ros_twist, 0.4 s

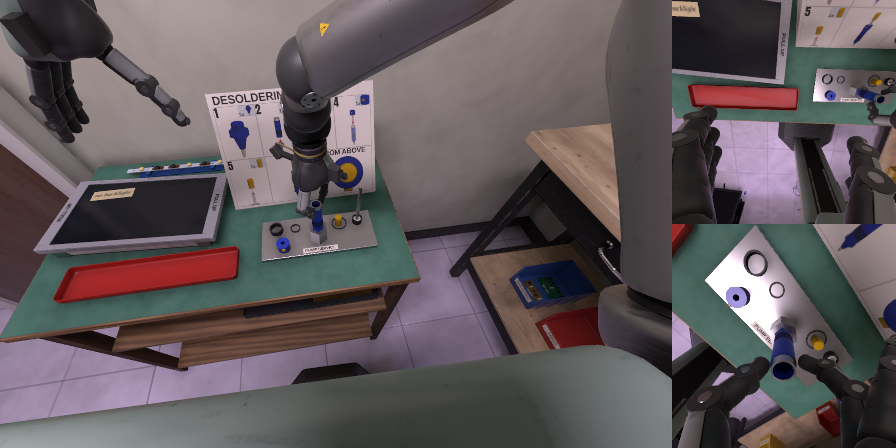R 500 -5 141, 0 0 -100, 84 -54 0, 28, tips 0 -24 145, 23 100 132, 0 22 146, -23 102 129. L 498 257 371, 0 0 -100, 0 -100 0, 126, tips 0 76 145, 23 -74 147, 0 -74 147, -23 -74 147. Camera 127 -7 581, 58 -7 -81, -11 -99 0

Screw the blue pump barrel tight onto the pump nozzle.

right_twist: {linear: {x: 0.000, y: 0.000, z: 0.000}, angular: {x: 0.00, y: 0.00, z: 0.00}}
right_gripper: {position: 0.008}
right_thumb: {thumb_x: 0.000, thumb_y: 0.029, thumb_z: -0.010}
right_index: {index_x: 0.000, index_y: -0.006, index_z: 0.005}
right_middle: {middle_x: 0.000, middle_y: -0.046, middle_z: -0.017}
right_ring: {ring_x: 0.000, ring_y: -0.004, ring_z: 0.004}
left_twist: {linear: {x: 0.000, y: 0.000, z: 0.000}, angular: {x: 0.00, y: 0.00, z: 0.00}}
left_gripper: {position: 0.126}
left_thumb: {thumb_x: 0.000, thumb_y: 0.000, thumb_z: 0.000}
left_index: {index_x: 0.000, index_y: 0.000, index_z: 0.000}
left_middle: {middle_x: 0.000, middle_y: 0.000, middle_z: 0.000}
left_ring: {ring_x: 0.000, ring_y: 0.000, ring_z: 0.000}
